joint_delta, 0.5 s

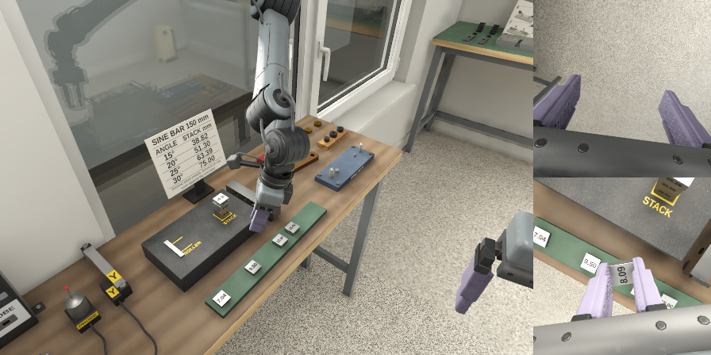R joints -3 38 -34 89 -26 -63 -51, 343 -333 106, 16 -25 -96, -90 -43 -3, 27. L joints 20 -5 -20 85 8 -105 13, 516 87 318, 0 0 -100, 0 100 0, 94. Torso joints 786. Base. Camera 809 -60 667, -69 -37 -63, -47 89 -1

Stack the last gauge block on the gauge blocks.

R491579556519327634423473
